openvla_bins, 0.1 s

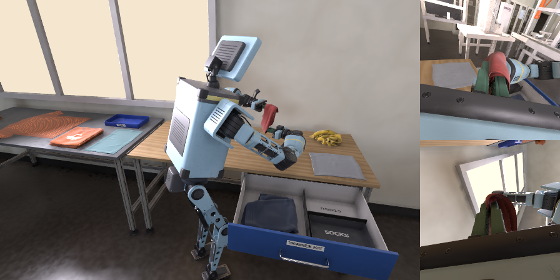R 374 -72 1593, -72 -27 64, -69 34 -64, 6. L 396 -202 1543, 71 33 -62, -70 33 -63, 6. Base. Camera 1031, -3 -90 -44

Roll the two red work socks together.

128 130 129 128 128 128 1 128 128 128 128 128 128 13 128 128 128
